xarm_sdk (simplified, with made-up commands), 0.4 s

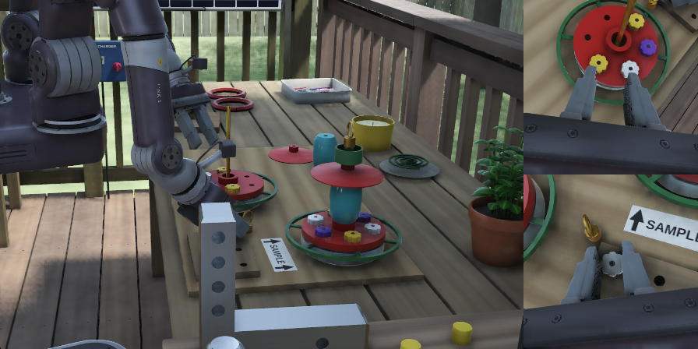R 297 -401 45, 67 16 -72, 22 -98 -1, 27. L 341 -139 123, 22 -66 -72, -95 -31 0, 34. Camera -167 -1448 557, 42 84 -34, 90 -43 2
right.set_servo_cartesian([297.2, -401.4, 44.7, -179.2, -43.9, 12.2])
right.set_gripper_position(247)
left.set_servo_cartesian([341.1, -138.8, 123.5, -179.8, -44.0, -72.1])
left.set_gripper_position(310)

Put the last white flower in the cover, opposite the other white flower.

right.set_servo_cartesian([303.7, -393.1, 79.1, -179.3, -43.8, 14.6])
right.set_gripper_position(139)
